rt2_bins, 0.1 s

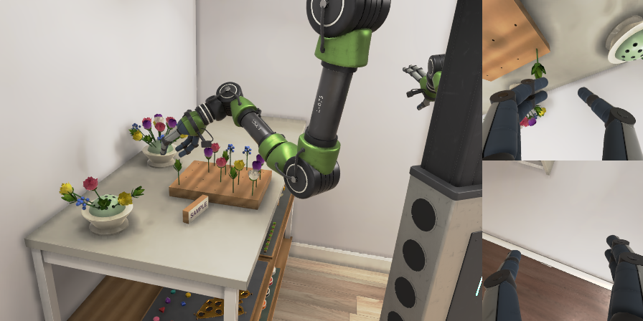R 536 -381 1162, 94 -25 -22, 29 31 90, 126, tips 0 -75 146, 12 74 147, -12 74 147. L 488 501 1019, 39 45 -80, -49 84 24, 46, tips 0 32 146, 12 -30 147, -12 -31 147. Base. Camera -648 676 1471, 87 -30 -39, -31 -95 3

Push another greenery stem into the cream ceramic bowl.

0 128 128 128 128 128 128 0 128 128 128 128 128 128 128 128 128 133 121 123 133 128 129 162 128 128 128 128 128 128 128 128 128 128 128 128
